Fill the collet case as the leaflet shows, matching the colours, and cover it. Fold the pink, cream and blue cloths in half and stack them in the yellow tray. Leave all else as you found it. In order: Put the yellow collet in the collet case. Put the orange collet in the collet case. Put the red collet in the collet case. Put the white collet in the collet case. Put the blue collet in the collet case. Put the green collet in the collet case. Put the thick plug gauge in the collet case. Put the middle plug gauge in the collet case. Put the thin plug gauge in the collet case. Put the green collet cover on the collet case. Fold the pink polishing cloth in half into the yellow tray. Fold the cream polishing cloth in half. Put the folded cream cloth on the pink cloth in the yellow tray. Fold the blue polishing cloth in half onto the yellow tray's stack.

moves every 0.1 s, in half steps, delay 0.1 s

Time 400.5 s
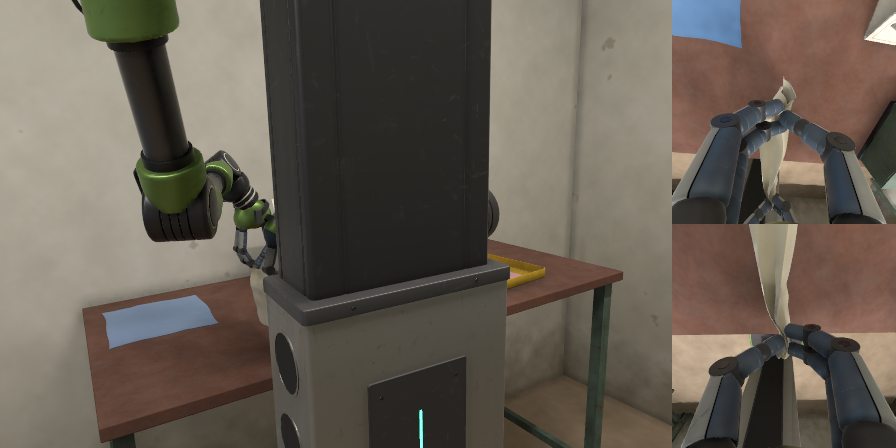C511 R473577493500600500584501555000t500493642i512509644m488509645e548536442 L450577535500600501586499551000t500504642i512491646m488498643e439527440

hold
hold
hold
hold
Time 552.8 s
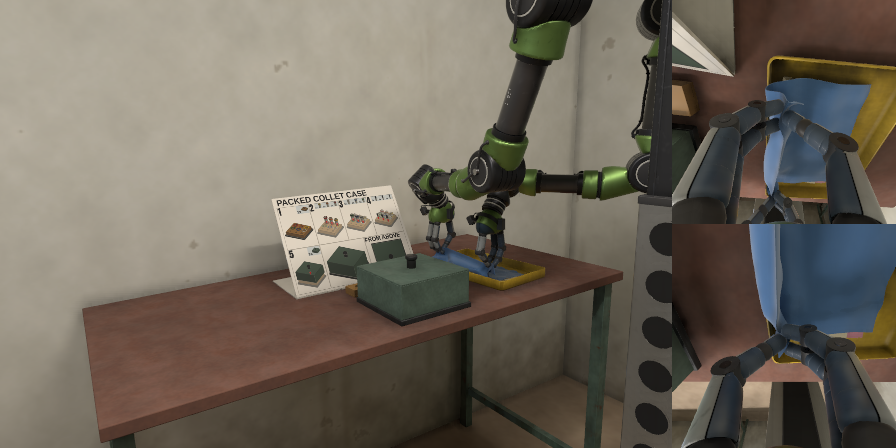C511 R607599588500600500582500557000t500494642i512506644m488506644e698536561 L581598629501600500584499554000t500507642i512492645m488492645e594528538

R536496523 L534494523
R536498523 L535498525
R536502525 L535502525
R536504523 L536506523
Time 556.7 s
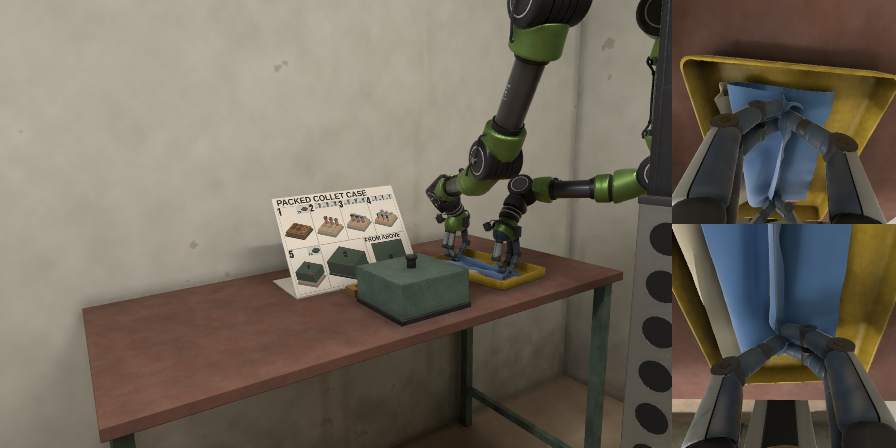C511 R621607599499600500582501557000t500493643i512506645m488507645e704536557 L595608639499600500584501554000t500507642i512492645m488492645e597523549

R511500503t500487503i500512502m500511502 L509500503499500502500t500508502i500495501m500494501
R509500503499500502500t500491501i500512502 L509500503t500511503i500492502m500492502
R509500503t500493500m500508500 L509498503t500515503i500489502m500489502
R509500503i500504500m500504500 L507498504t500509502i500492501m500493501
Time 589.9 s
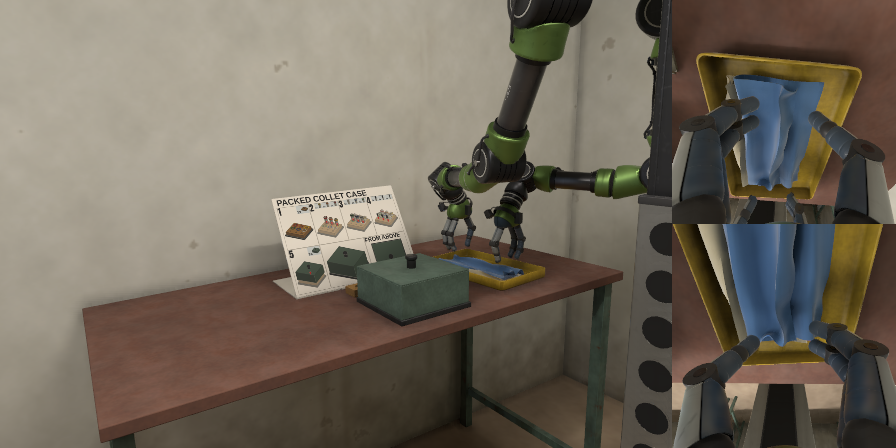C511 R622597599499600500582501557054t500464645i512535647m488535647e705536556 L598598640500600500584500554054t500536645i512465647m488465647e598524547

R501468498 L501466498
R499470498 L501470498
R499476498 L499476498
L500484500
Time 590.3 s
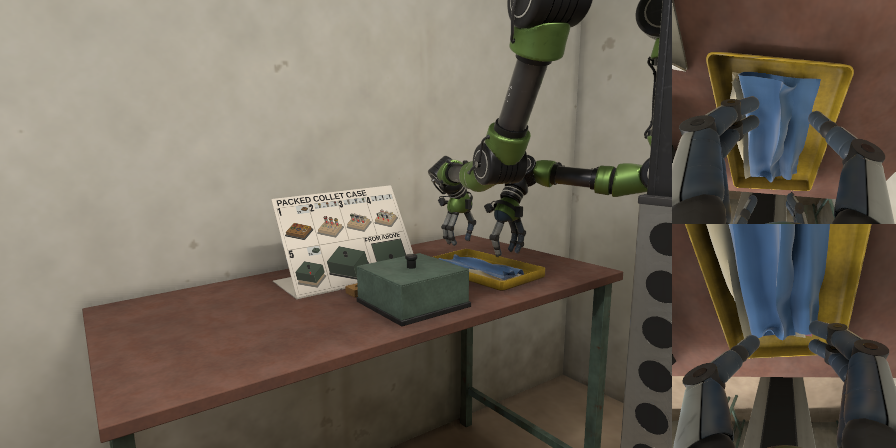C511 R622593599499600500582501557054t500464645i512535647m488535647e705536556 L598593640500600500584500554055t500536645i512465647m488465647e598525546

hold
hold
hold
R499502498t500501500i500498500m500498500 L501504498t500498500i500502500m500502500
R499508496t500502500 L499512498
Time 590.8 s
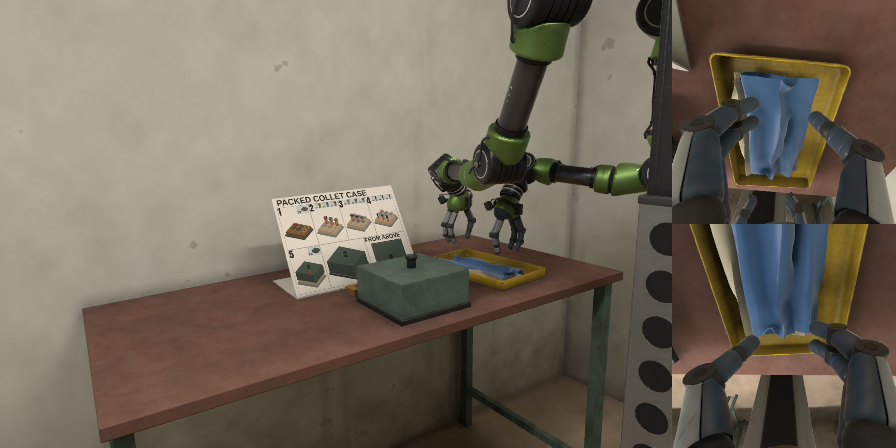C511 R622591599499600500582501557054t500464645i512535647m488535647e705536556 L598591640500600500584500554055t500536645i512465647m488465647e598525546

R494518493t500506499i500495499m500495499 L497522497t500494499i500505499m500505499
R491530492501500498500t500507500i500493500m500493500 L494530493t500493500i500507500m500507500
R488538489t500502500i500499500m500499500 L491536492t500498500i500501500m500501500
R486542489t500503500i500497500m500497500 L491542490t500496500i500503500m500503500
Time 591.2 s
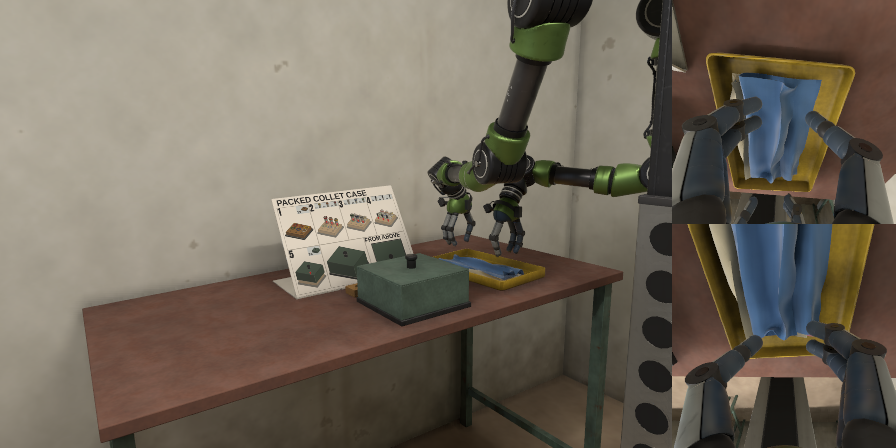C511 R621594599499600500583500556046t500469645i512531646m488531646e705536556 L597594640500600500584500554045t500532645i512469646m488469646e598525546

R488542489t500502500i500497500m500497500 L491542490t500497500i500503500m500503500
R491542492t500510500i500489500m500489500 L493542492502500499500t500490500i500510500m500511500
R494540493502500499500t500503500i500497500m500497500 L494540493t500496500i500503500m500503500
R494536495i500498500m500498500 L496536495501500498500i500502500m500502500
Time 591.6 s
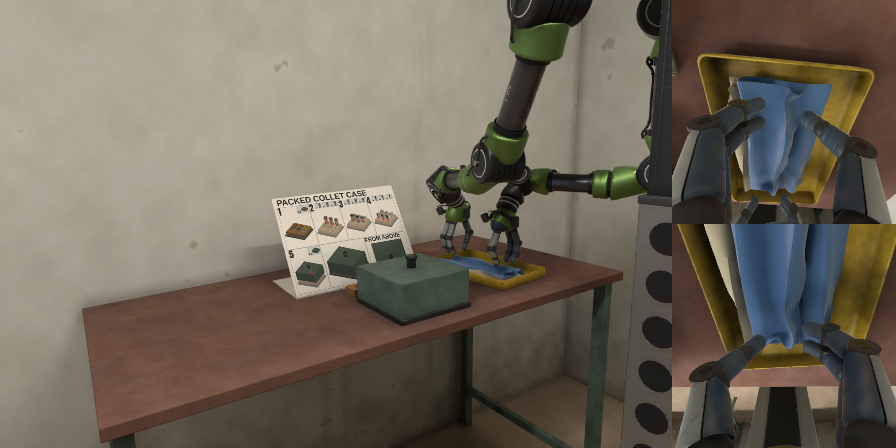C511 R619601598501600500582499557037t500473645i512527646m488527646e703536557 L596601639500600500584500554036t500527645i512473646m488473646e597524547

R497532497t500500501i500499500m500499500 L499532496t500499500i500501500m500501500
R499526498t500505499i500496499m500496499 L499526496t500494499i500505499m500505499
R501520498t500502500i500497500m500497500 L499520498t500497500i500503500m500503500
R501516498500500500500t500502500i500499500m500499500 L499514498
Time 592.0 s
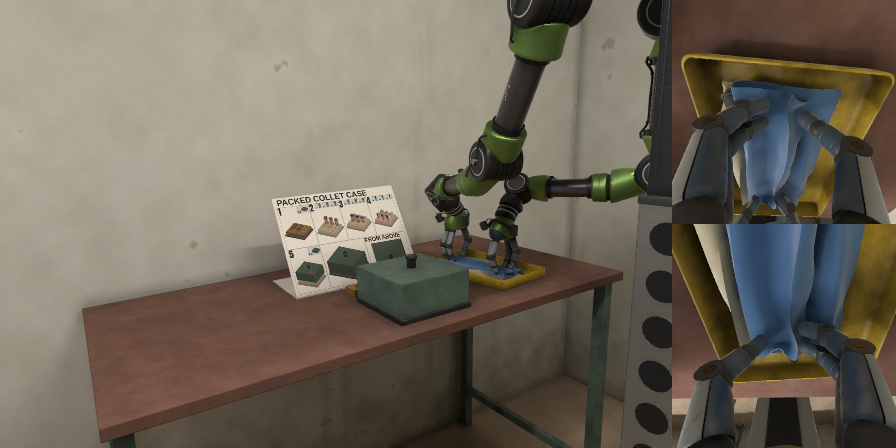C511 R618607597501600501582499557030t500476645i512523646m488523646e702536558 L595607639501600500584499554029t500523645i512477646m488477646e596523549

R501512498t500505499i500496500m500496500 L501510498t500495498i500504499m500504499
R501508498t500510497i500493498m500493498 L501508498t500490497i500508498m500508498
Rt500511497i500492498m500492498 Lt500490497i500508498m500508498
Rt500508497i500493498m500493498 Lt500493498i500507499m500506499
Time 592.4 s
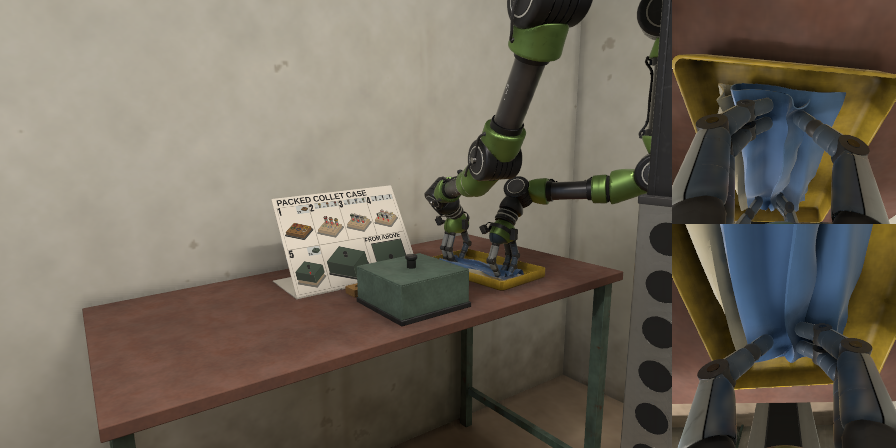C511 R618609597501600501582499557021t500482644i512519646m488519646e702536558 L595609639501600501584499554018t500517644i512481645m488482645e596523549

Rt500504499 Lt500497500i500504500
Rt500492503i500505502m500505502 Lt500500501i500501500m500501500
L501498498t500502502i500500501m500499501
Rt500492503 Lt500501501m500499501
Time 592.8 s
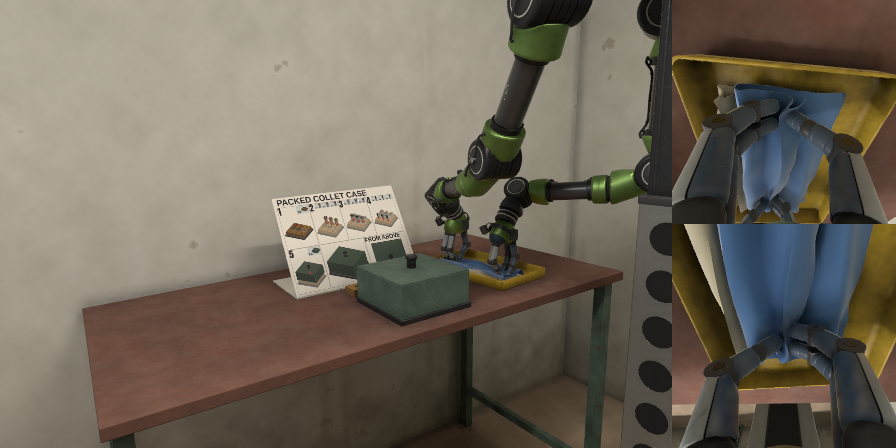C511 R618609597501600501582499557009t500488642i512514644m488514644e702536558 L595610639501600501584499554007t500511643i512486645m488487644e596523550

Lm500500501
Rm500503501 Li500501500
Lt500499500m500501500
hold
Lt500500501
Rm500502501 Lt500502501i500500501m500499500
R499500498 L499500498503500497500
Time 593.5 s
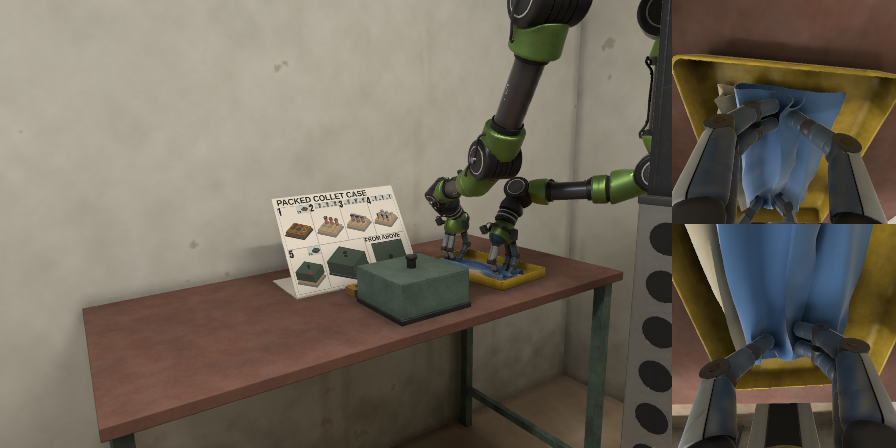C511 R618609597501600501582499557022t500480645i512519646m488519646e702536558 L595609639501600501584499554008t500512644i512486645m488487646e596523550

R499502498501500498500m500502501 L497500497506500492500m500499501
Rm500502501 L497502497507500490500t500502501i500499501
R499504498503500495500t500498500i500502500m500504501 L499502496505500488500
R502502499t500495500i500504500m500507500 L504502501503500495500t500502501i500498501m500499501
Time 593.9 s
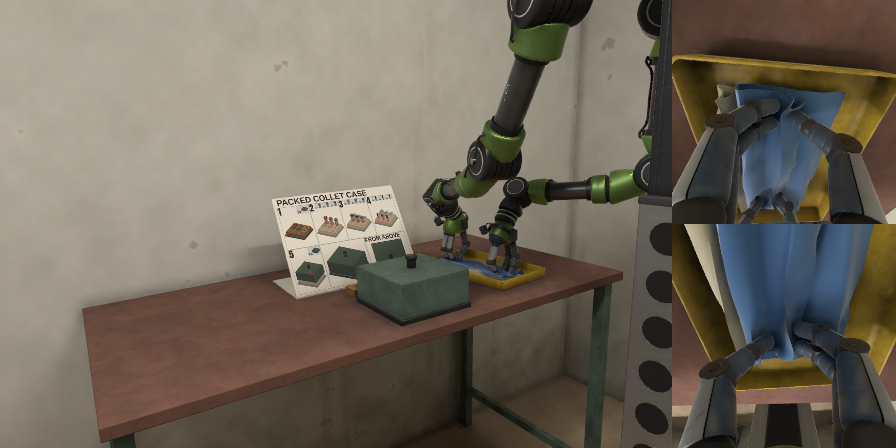C511 R618609597502600502582498556022t500480645i512519646m488520647e702536559 L595609638505600503584494554010t500513645i512487646m488486646e595523549

R507502502502500499500t500496500i500502500m500505500 L512502507498500501500t500502500m500498500
R509502503t500490500i500507500m500512500 L517502509495500506500t500511501i500490501m500490501
R512502505499500502500t500494500i500502500m500508501 L517504509496500507500t500506500i500496500m500496500
R514502506t500487500i500508500m500515500 L517504508496500507500t500511500i500491500m500491500
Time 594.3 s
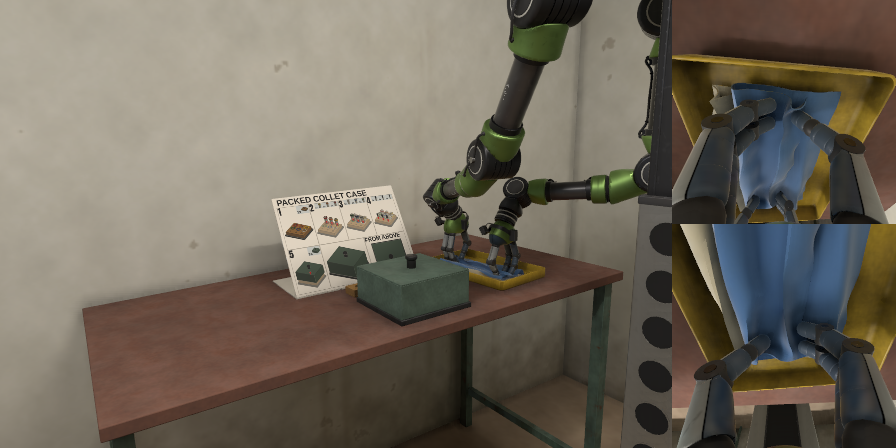C511 R619610597503600502582496556033t500474645i512524646m488525646e702536559 L596609639505600503584495554020t500519645i512482646m488482647e596522550

R514502506t500492500i500503500m500510501 L515504508t500507500i500495500m500495500
R514502504t500486500i500509500m500516500 L512504507497500505500t500512500i500488500m500488499
R511500503t500491500m500511500 L512504507t500503501i500493501m500492500
R511500503t500486499i500515500m500515499 L510504505497500503500t500508500i500485500m500485499
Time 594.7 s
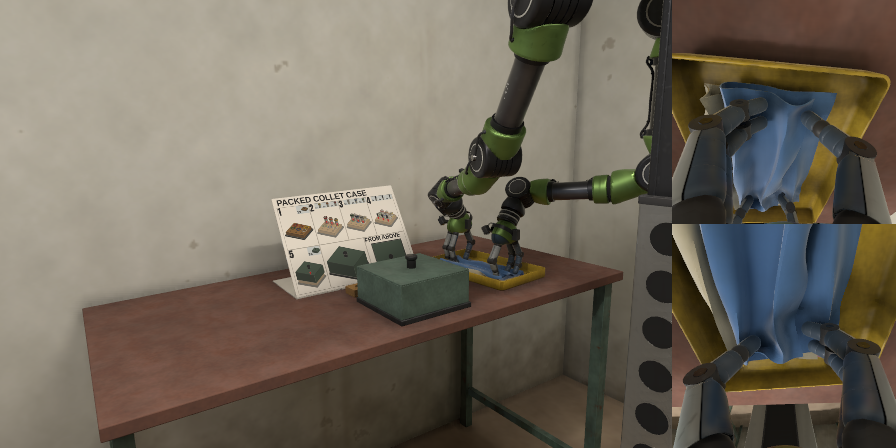C511 R621610599502600502583497556053t500463645i512529646m488537646e703536558 L598610641501600501584499554039t500529645i512473646m488473646e597521552

R512502505499500502500t500490500i500514501 L510504505499500502500t500507500i500485500m500484499
R509502503i500512500 Li500485500m500486499
Rt500500501i500501500m500501500 Lt500506500m500491500
R502500499t500510500i500492499m500491500 L502502499500500500500i500489501
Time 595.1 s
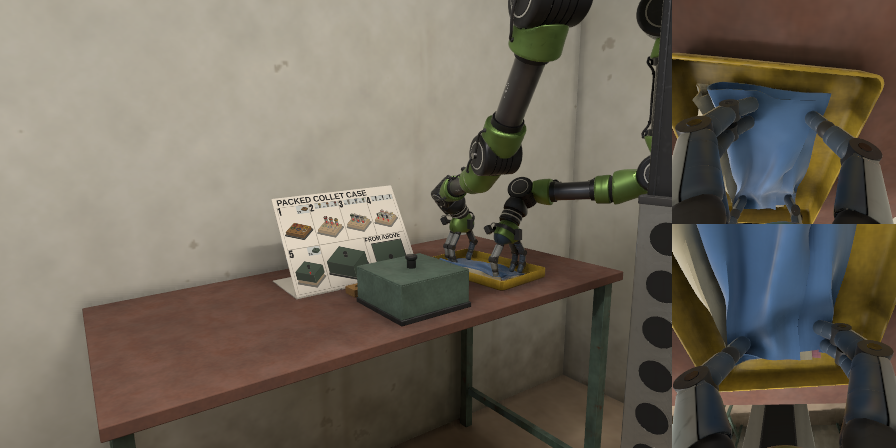C511 R622610599501600501583499556074t500453645i512540646m488548646e703536557 L600610642499600500584501554055t500533645i512463645m488458645e598520554

Rt500515499i500488499m500486500 Lm500495500
Rt500515499i500489499m500487500 Lt500494499i500502501m500503501
Rt500511499i500491499m500490500 Lt500499500i500500501m500501501
Ri500494500m500493500 Li500503501m500506501
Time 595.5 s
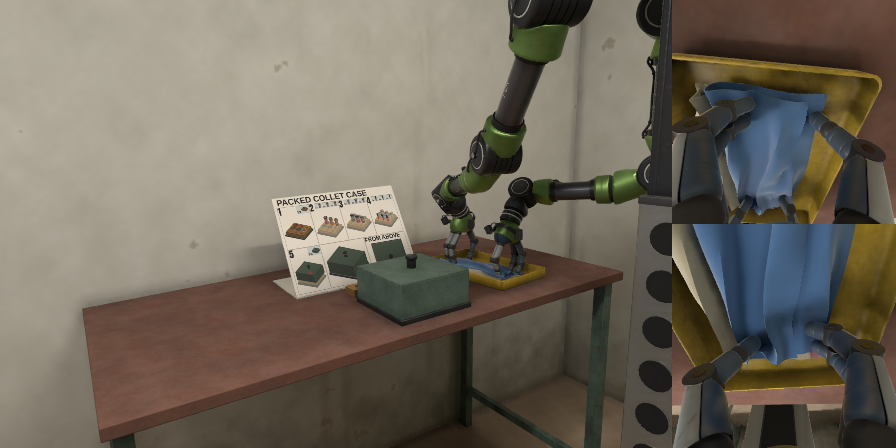C511 R623610599501600501583499556049t500467644i512529645m488536646e703536557 L600610642499600499584501554060t500535645i512461645m488456646e598520554

Rt500503500i500495500 Li500503501
R500500500t500501501i500497501 Lm500505500
Lm500505500
Rm500499501 Lm500505500
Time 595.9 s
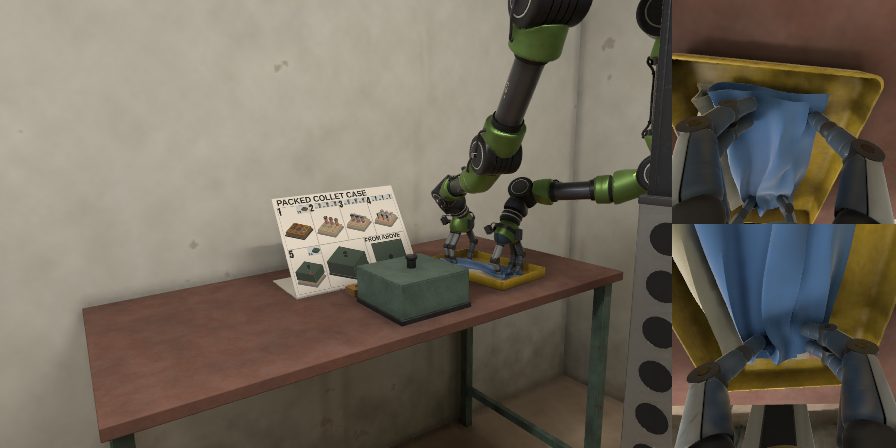C511 R622610599501600501583499556041t500470645i512525646m488531646e703536557 L600610642499600499584501554058t500536645i512463646m488459646e598520554

Lt500499500i500500501m500501500
Lt500494499i500504500m500504500
Lt500501500i500501501
Lt500496500i500504501
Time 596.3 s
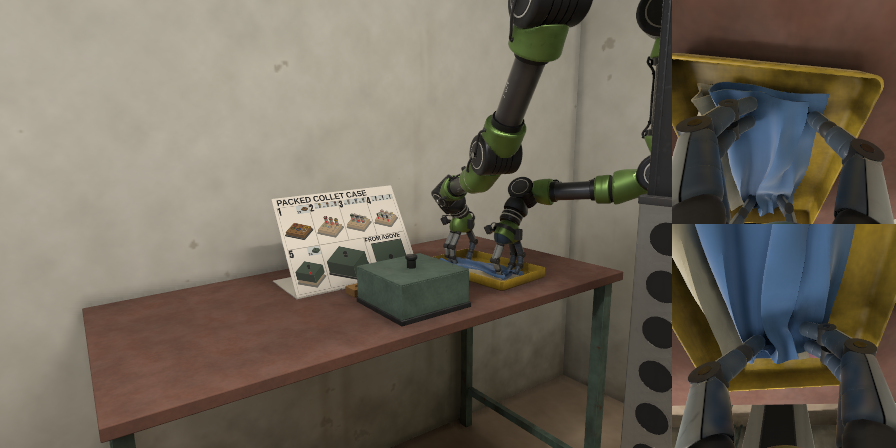C511 R622610600501600501583499556040t500470645i512525646m488530647e703536557 L600610642499600499584502554055t500534645i512463646m488460646e598520554

Lt500493499i500507500m500507500
Lt500504500i500499500m500501500
R500498500t500499500i500500501 L501500498t500507500i500498500
R500496500i500502500 L501498498t500506501i500500501m500502500
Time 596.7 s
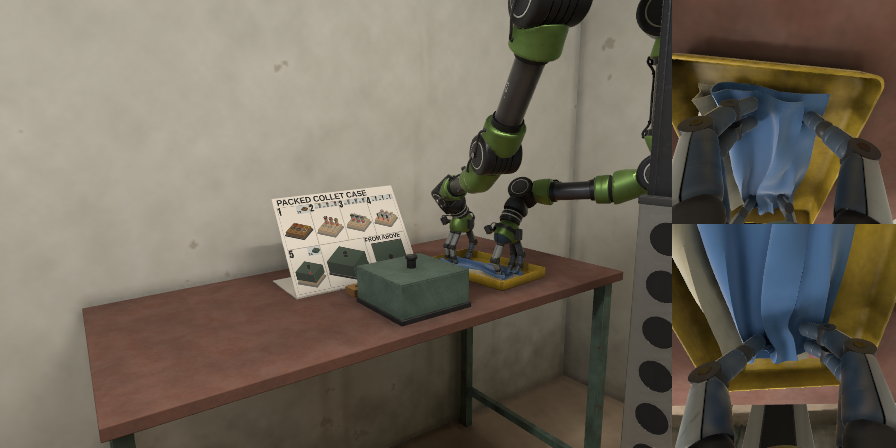C511 R622610600501600501583499556040t500470645i512525646m488530647e703536557 L600610642499600499584502554053t500533645i512464646m488463646e598520554

R500490500t500493500i500510500m500506500 L501492498t500507500i500494501m500496500
R499484498t500499501i500505500m500501500 L499486498t500502500i500496501m500498500
R501478498t500492501i500511500m500508500 L499478498t500506500i500491500m500494500
R501472496t500494500i500508500 L499470498i500492500m500496500
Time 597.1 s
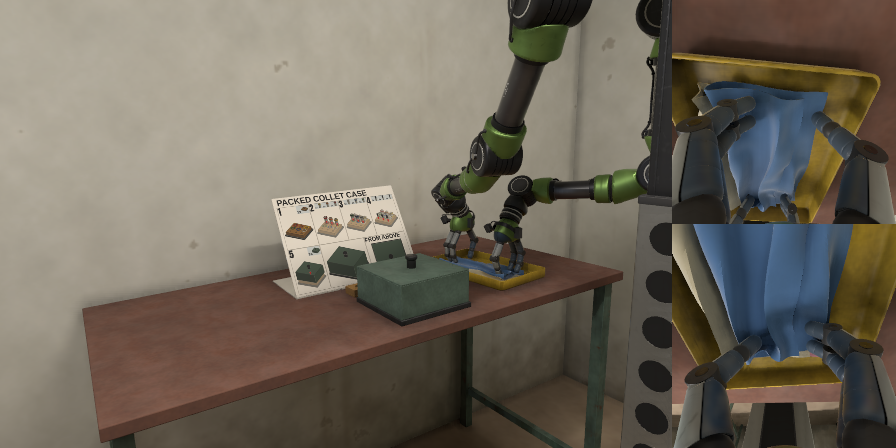C511 R622608600501600501583499556048t500466645i512531647m488533647e704536557 L600609642499600499584501554062t500540645i512460647m488460646e598521553

R501468498m500506500 L501462498i500496500
R501466498 L501458498i500501500m500499500
R501468498 L502458499
R499472498 L499462498
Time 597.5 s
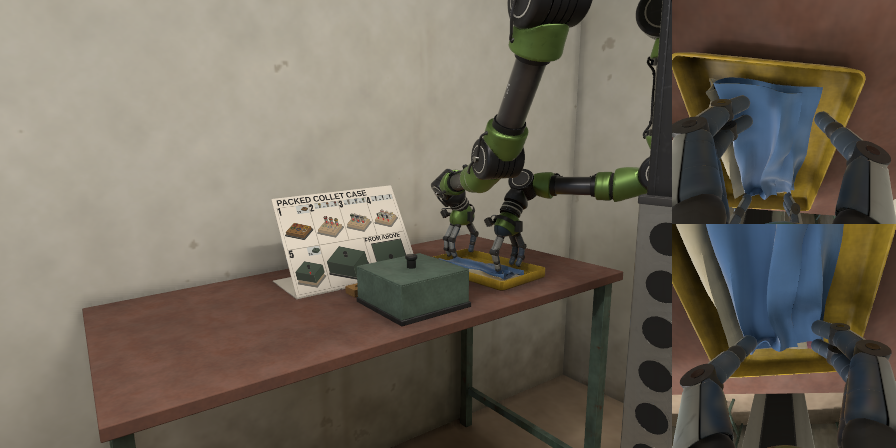C511 R623603600501600501583499556061t500460645i512538647m488538647e704536557 L600603642499600500584501554070t500544645i512456647m488457647e598522551

R499478498 L499470498
R499484498 L499478498
R499490498 L499486498
L501492498
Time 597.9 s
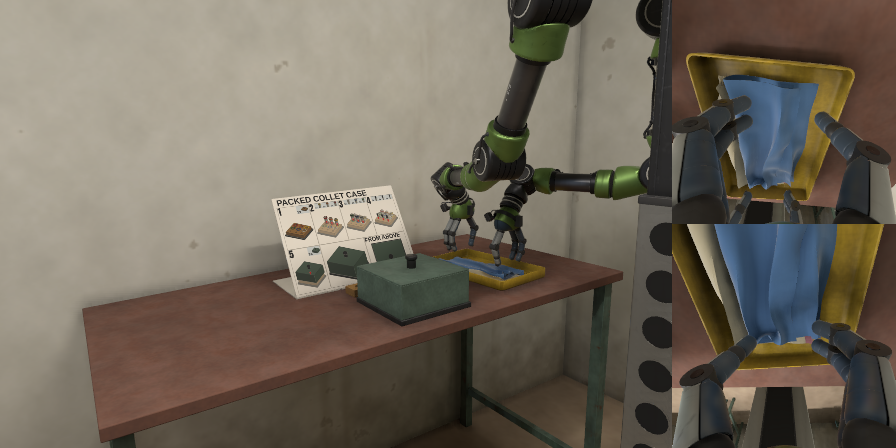C511 R622600600501600501583499556061t500460645i512538647m488539647e705536556 L600598642499600500584501554070t500544645i512457647m488457647e599523549

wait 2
R501498498
hold
R499500498t500505500i500496500m500495500
R495504497t500504500i500497500m500497500
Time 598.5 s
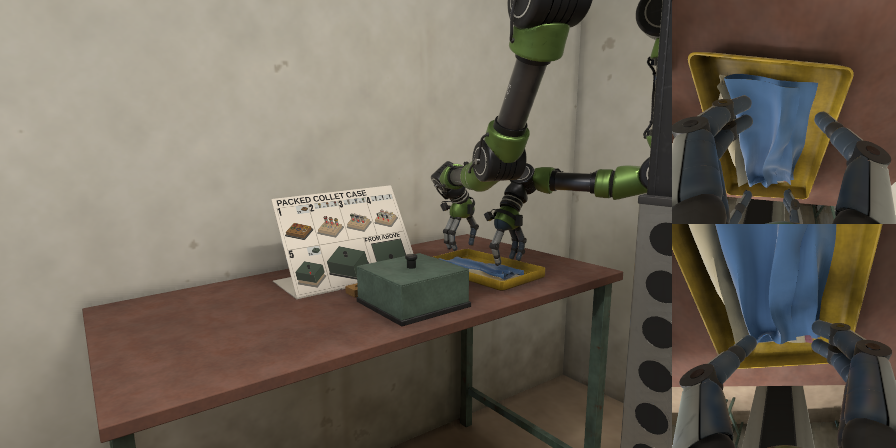C511 R622599600501600501583499556061t500460645i512538647m488539647e705536556 L600598642499600499584501554070t500544645i512457647m488457647e599523549

R491508498499500502500t500501500i500499500m500499500
R489512497t500507500i500492500m500493500
R486514496t500512500i500488500m500488500
R486514496t500512500i500488500m500488500
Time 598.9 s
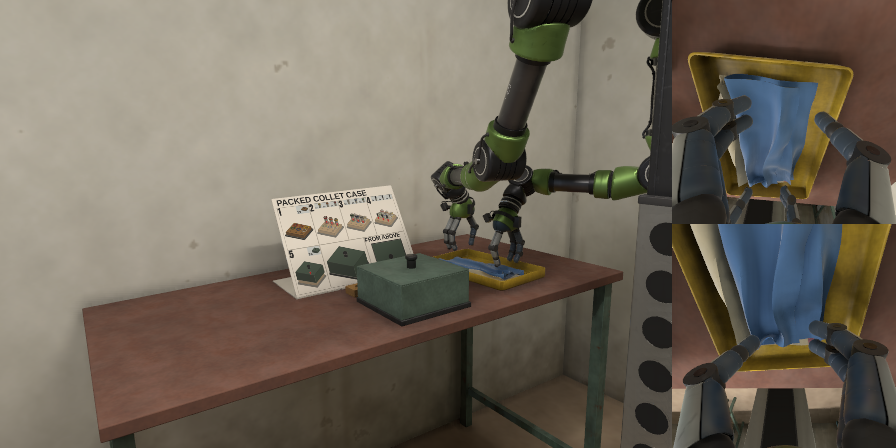C511 R621601600500600500583500556050t500466645i512533647m488533647e704536557 L600598642499600500584501554070t500544645i512457647m488457647e599523549

R486512496t500512500i500487500m500488500
R489510497t500512500i500487500m500488500
R493508498502500499500t500503499i500497499m500497499
R498512499503500497500t500501500i500498500m500498500
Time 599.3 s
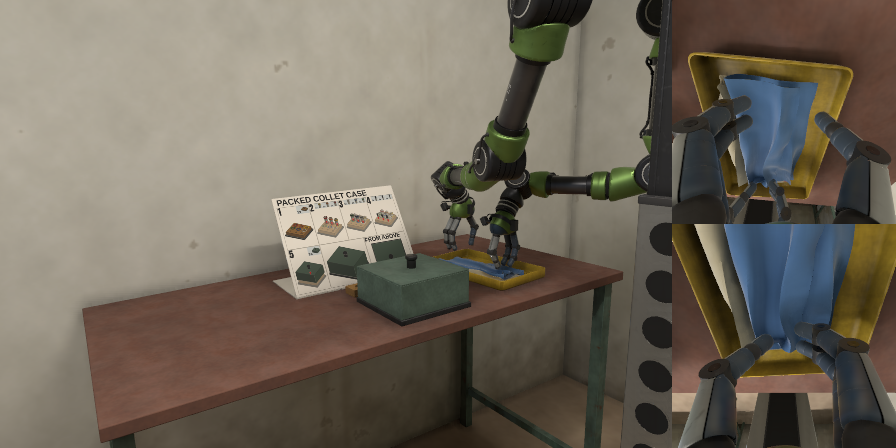C511 R619603599500600500583500556020t500481645i512518647m488519647e703536558 L600598642499600500584501554070t500544645i512457647m488457647e599523549

R497518497504500493500t500499500m500499500
R494524495504500493500i500499500
R494528493505500494500t500497500i500503500m500502500
R496528495501500498500t500497500i500503500 L499498498
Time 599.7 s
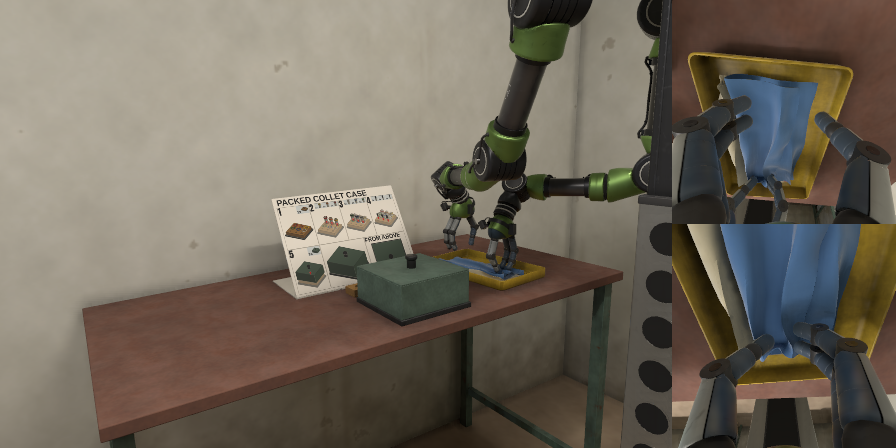C511 R618606599503600502582496556020t500481645i512518647m488518647e701536559 L600598642499600500584501554070t500544645i512457647m488457647e599523549

R499522498499500502500t500495500i500506500m500506500
R504514501t500495500i500505500m500505500
R507508504t500495500i500505500m500506500
R511504503t500493500i500507500m500508500
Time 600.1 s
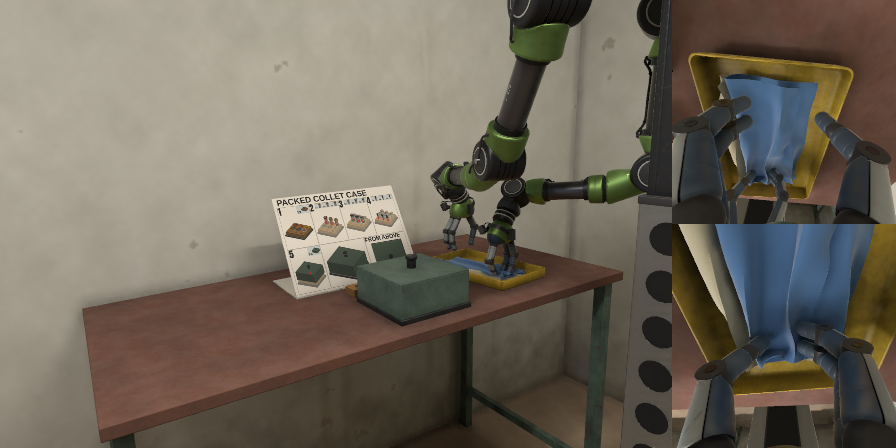C511 R618609599503600502582496556030t500475645i512523647m488522646e701536560 L600598642499600500584501554070t500544645i512457647m488457647e599523549

R514504504t500493500i500508500m500510500
R514502504501500502500t500490500i500512500m500514500
R514502504t500491500i500511500m500512500
R514502504t500489500i500514500m500515501
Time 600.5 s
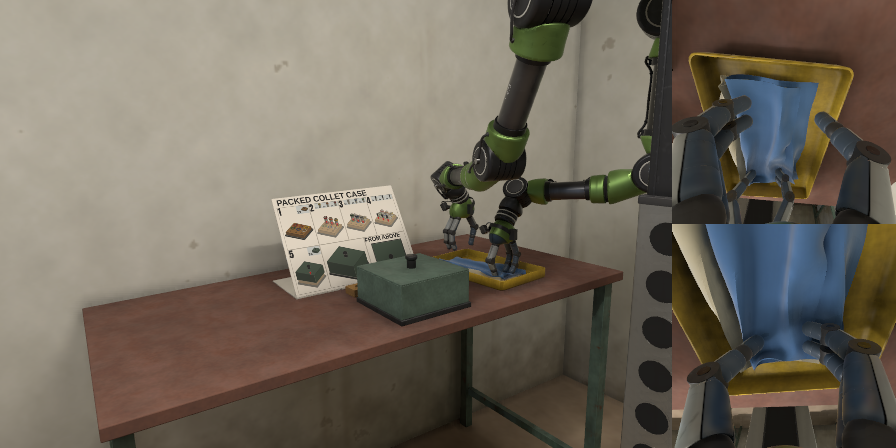C511 R619610600502600502583497556045t500467645i512529646m488530646e701536559 L600598642499600500584501554070t500544645i512457647m488457647e599523549

R514502504498500501500t500490500i500514500m500514501
R514502504t500488500i500515500m500515500
R511500503t500487500i500516500
R509492502499500502500t500489500i500511500m500502500
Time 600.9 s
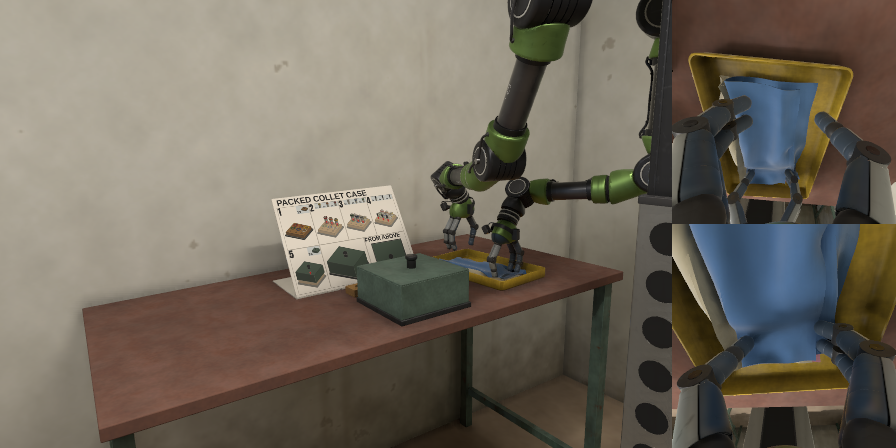C511 R621610601502600501583498556072t500456645i512543646m488546646e702536558 L600598642499600500584501554070t500544645i512457647m488457647e599523549

R504484501t500489499i500503500m500500501
R504474499499500502500t500494500i500498501
R502466499t500499500i500500501m500503500
R502460499t500503501m500503500
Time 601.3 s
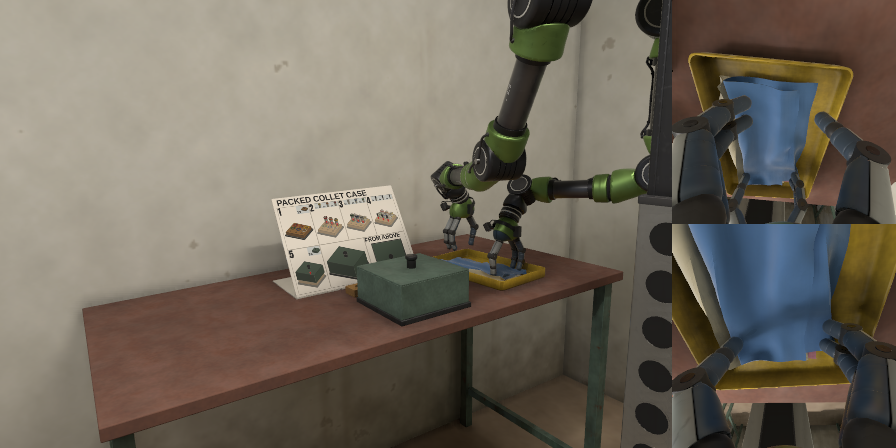C511 R622607601500600500583499556087t500445645i512549646m488548647e703536558 L600598642499600500584501554070t500544645i512457647m488457647e599523549

R502458499t500501501i500503500m500505500
R502460499
R501466498i500502500m500502500
R499474498
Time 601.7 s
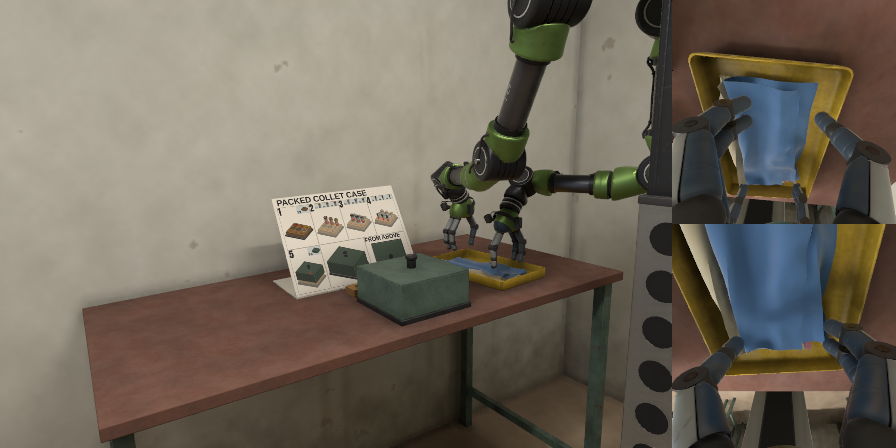C511 R623601602500600500583500556089t500446646i512551647m488552647e704536557 L600598642499600500584501554070t500544645i512457647m488457647e599523549

R499480498t500501500
hold
hold
hold
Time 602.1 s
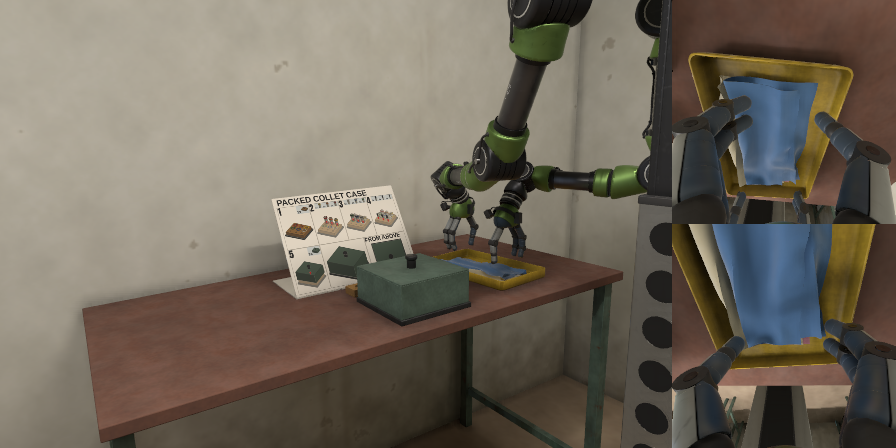C511 R622598602500600500583500556089t500446646i512552647m488552647e704536557 L600598642499600500584501554070t500544645i512457647m488457647e599523549

hold
R498502494t500504500i500496500m500496500 L499502496501500498500t500496500i500505500m500504500
R497508488t500509500i500491500m500491500 L498508492i500503500m500503500
R495514483t500511500i500489500m500489500 L494514487t500497500i500503500m500503500
R496518478t500511500i500488500m500488500 L492520481t500492500i500509500m500510500
R496522478t500512500i500488500m500488500 L491524482t500488500i500512500m500512500
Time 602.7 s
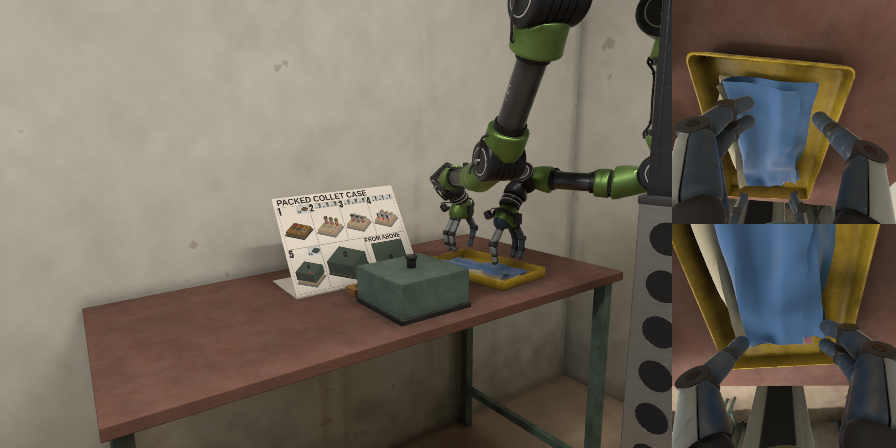C511 R622599600500600500583500556074t500454646i512545647m488545647e704536557 L599599641500600500584500554064t500540645i512460647m488460647e598524548

R496526480t500512500i500488500m500488500 L491528482t500488500i500512500m500512500
R497532484t500512500i500488500m500488500 L492530486t500488500i500512500m500512500
R499534488t500512500i500488500m500488500 L495530489t500497499i500503499m500503499
R500532492t500503499i500497499m500497499 L496528495501500502500t500498500i500503500m500502500
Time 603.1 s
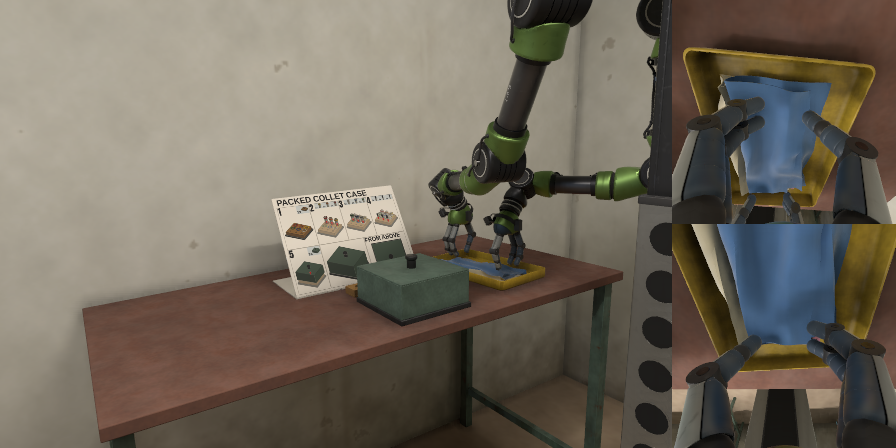C511 R621603597500600500583499556047t500468646i512531647m488531647e705536556 L598603639501600500584500554038t500528646i512472647m488473647e598524547

R499526496t500507498i500495499m500495499 L499526496t500498500i500502500m500501500
R499522498t500501500i500499500m500499500 L499520498500500500500t500494499i500504499m500504499
R499516498t500505500i500496500m500496500 L499514498t500496500i500505500m500505500
R499510496t500501501 L499508496t500501500i500501500m500500501
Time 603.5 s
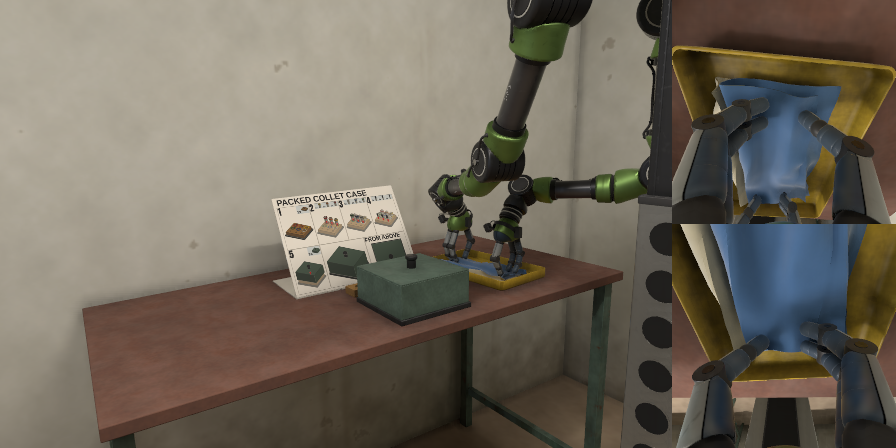C511 R621608597500600500583500556032t500475645i512525646m488525646e704536557 L597608638500600500584500554031t500524645i512476646m488476646e597524548

R497504497t500504500i500495500m500495500 L497504497t500498500i500502500m500501500
R496500495t500504500 L496500495t500494498i500505499m500504499
R496500495t500505500i500496500m500496500 L494500495t500491497i500506498m500507498
R494500495t500504500i500495500m500495500 L494498495t500493498i500506499
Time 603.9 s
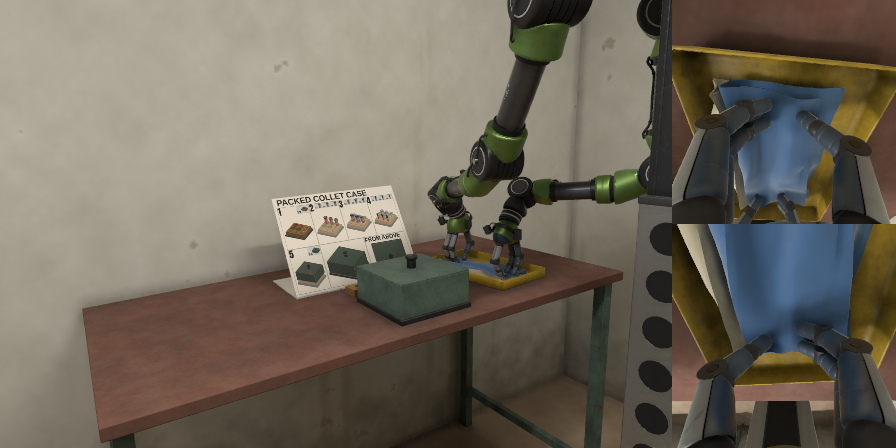C511 R621609597500600500583500556026t500479645i512521646m488521646e704536557 L597609638500600500584500554025t500521645i512479646m488478646e597523549

R494500495502500499500t500505500 L494498495t500495499m500504499
R494500495i500496500m500495500 L496498495502500499500i500503500m500503500
R494500495t500505500i500495500m500495500 L496500493t500497500i500503500m500503500
R494500495m500495500 L496500493i500503500m500503500
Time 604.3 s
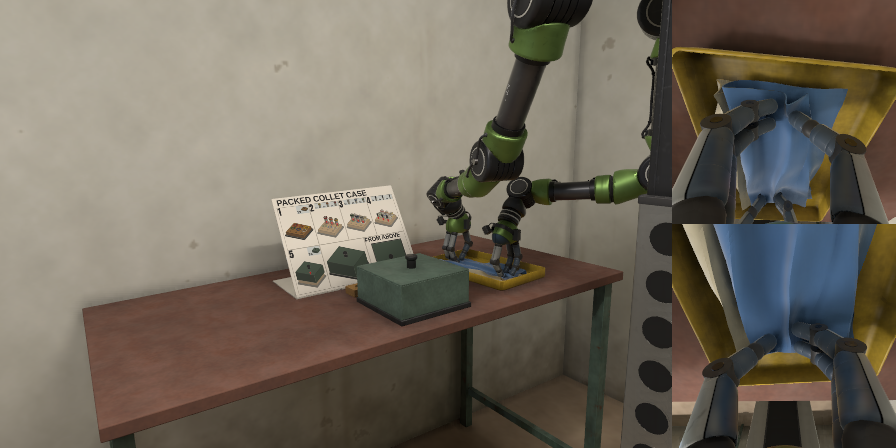C511 R620609596501600501582499557017t500484645i512516646m488518647e704536557 L596609638501600500584500554012t500513643i512485645m488484645e597524548

R494500493t500504500i500495500m500495500 L494498493t500497500
Rm500495500 L494498495i500503500m500503500
R496500495t500503499i500498499m500499499 L494498495t500497500
R496500495t500506498i500496499m500496499 L496500495499500498500i500503500m500503500
